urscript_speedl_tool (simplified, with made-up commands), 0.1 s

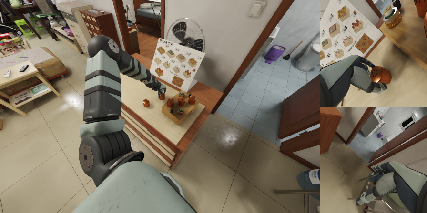R 535 328 -174, 1 100 0, 71 -1 70, 81, tips 13 -10 103, 18 89 104, 3 90 105, -11 90 102. L 15 566 554, 0 100 0, -58 0 -81, 36, tips 13 -6 104, 12 -73 105, 6 -36 62, -8 -34 55. Base. Head 43 52. Camera 616, 0 79 62, 100 0 0

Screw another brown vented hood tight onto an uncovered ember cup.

right: speedl(in_tool([0.000, 0.000, 0.000, 0.00, 0.00, 0.00]), a=5)
right: rq_move(0)
right: set_thumb([0.000, 0.000, 0.000])
right: set_index([0.000, 0.000, 0.000])
right: set_middle([0.000, 0.000, 0.000])
right: set_ring([0.000, 0.000, 0.000])
left: speedl(in_tool([0.000, 0.000, 0.000, 0.00, 0.00, 0.00]), a=5)
left: rq_move(156)
left: set_thumb([0.001, -0.024, 0.000])
left: set_index([0.000, 0.025, 0.000])
left: set_middle([0.000, 0.000, 0.000])
left: set_ring([0.000, 0.000, 0.000])
set_base([0.000, 0.000, 0.00])
set_head([0.00, 0.00])
